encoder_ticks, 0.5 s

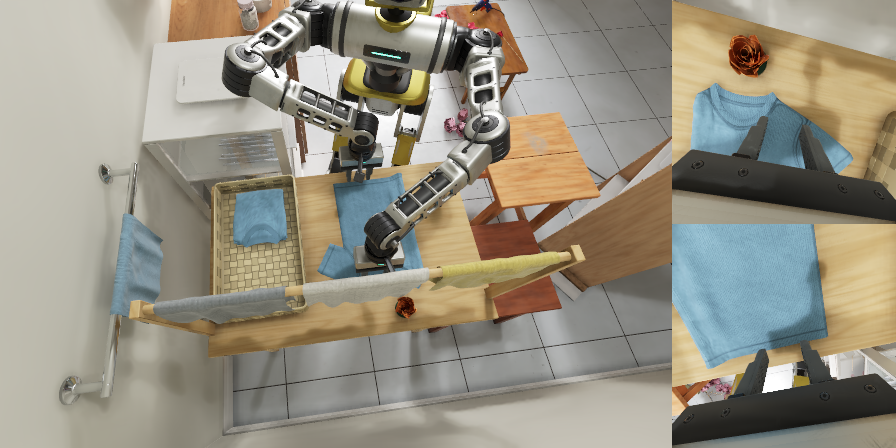R joints 107 14 -111 112 -80 69 -108, 336 -5 57, 0 0 -100, 37 -93 0, 45. L joints 99 9 -117 54 102 -71 64, 611 104 57, 18 8 -98, 37 -93 0, 45. Torso joints 282. Base. Camera 838 57 885, -38 -10 -92, -25 97 0
3267,2205,788,3325,1137,2833,818,45,3180,2152,716,2660,3213,1245,2778,45,282,0,0,2048

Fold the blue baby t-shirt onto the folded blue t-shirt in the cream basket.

3226,2216,739,3322,1076,2794,817,45,3123,2117,715,2606,3189,1281,2779,45,283,0,0,2048
